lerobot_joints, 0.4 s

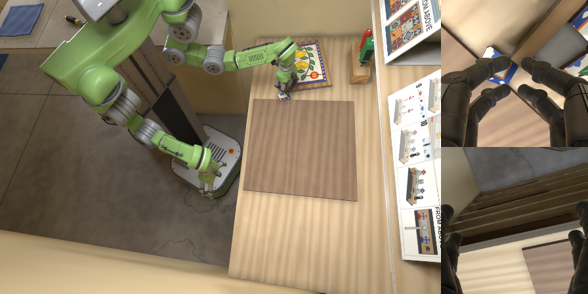R joints 0 -46 91 72 111 158 9, 392 -200 972, 0 0 -100, -19 98 0, 126, tips 18 -74 147, 18 74 147, -18 74 147, -18 -74 147. L joints 24 -31 86 55 129 136 -1, 432 351 937, 5 2 -100, 28 96 3, 10, tips 18 13 147, 18 -12 147, -18 -12 147, -18 12 147. Torso joints 745. Base. Camera 754 -343 2050, -35 23 -91, 82 54 -18
{"right_j1.pos": 0.5, "right_j2.pos": -46.5, "right_j3.pos": 90.8, "right_j4.pos": 72.2, "right_j5.pos": 110.8, "right_j6.pos": 158.3, "right_j7.pos": 9.5, "right_grip.pos": 100, "right_thumb_x.pos": 18.4, "right_thumb_y.pos": -73.8, "right_thumb_z.pos": 146.7, "right_index_x.pos": 18.4, "right_index_y.pos": 73.7, "right_index_z.pos": 146.7, "right_middle_x.pos": -18.4, "right_middle_y.pos": 73.7, "right_middle_z.pos": 146.7, "right_ring_x.pos": -18.4, "right_ring_y.pos": -73.7, "right_ring_z.pos": 146.7, "left_j1.pos": 23.6, "left_j2.pos": -31.2, "left_j3.pos": 85.7, "left_j4.pos": 55.4, "left_j5.pos": 128.8, "left_j6.pos": 136.2, "left_j7.pos": -1.0, "left_grip.pos": 8, "left_thumb_x.pos": 18.2, "left_thumb_y.pos": 13.5, "left_thumb_z.pos": 146.6, "left_index_x.pos": 18.4, "left_index_y.pos": -12.3, "left_index_z.pos": 146.7, "left_middle_x.pos": -18.4, "left_middle_y.pos": -11.7, "left_middle_z.pos": 146.7, "left_ring_x.pos": -18.4, "left_ring_y.pos": 12.0, "left_ring_z.pos": 146.8, "t1.pos": 744.7, "forward.pos": 0.0, "left.pos": 0.0, "turn_left.pos": 0.0}

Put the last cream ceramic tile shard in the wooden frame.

{"right_j1.pos": 0.5, "right_j2.pos": -46.4, "right_j3.pos": 90.7, "right_j4.pos": 72.2, "right_j5.pos": 110.8, "right_j6.pos": 158.3, "right_j7.pos": 9.5, "right_grip.pos": 100, "right_thumb_x.pos": 18.4, "right_thumb_y.pos": -73.8, "right_thumb_z.pos": 146.7, "right_index_x.pos": 18.4, "right_index_y.pos": 73.6, "right_index_z.pos": 146.7, "right_middle_x.pos": -18.4, "right_middle_y.pos": 73.6, "right_middle_z.pos": 146.7, "right_ring_x.pos": -18.4, "right_ring_y.pos": -73.6, "right_ring_z.pos": 146.7, "left_j1.pos": 23.5, "left_j2.pos": -31.8, "left_j3.pos": 82.6, "left_j4.pos": 60.8, "left_j5.pos": 128.9, "left_j6.pos": 139.2, "left_j7.pos": 15.1, "left_grip.pos": 43, "left_thumb_x.pos": 18.2, "left_thumb_y.pos": 35.1, "left_thumb_z.pos": 146.7, "left_index_x.pos": 18.4, "left_index_y.pos": -35.0, "left_index_z.pos": 146.8, "left_middle_x.pos": -18.4, "left_middle_y.pos": -35.5, "left_middle_z.pos": 146.4, "left_ring_x.pos": -18.4, "left_ring_y.pos": 35.8, "left_ring_z.pos": 146.4, "t1.pos": 744.7, "forward.pos": -0.1, "left.pos": 0.1, "turn_left.pos": 0.0}
